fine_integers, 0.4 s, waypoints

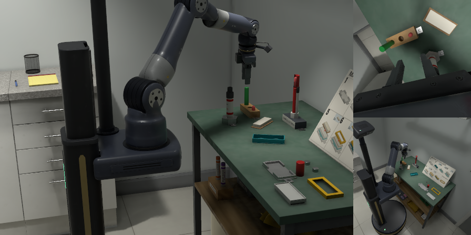R 538 317 173, 4 17 -98, -9 -98 -17, 40. Base. Camera -242 -1801 758, 21 93 -32, 97 -23 -2
53830,31679,17260,-29644,1460,-442,3960,0,0,0

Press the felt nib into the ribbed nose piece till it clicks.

56294,32552,14006,-27761,-8584,-1978,3960,0,-2,0
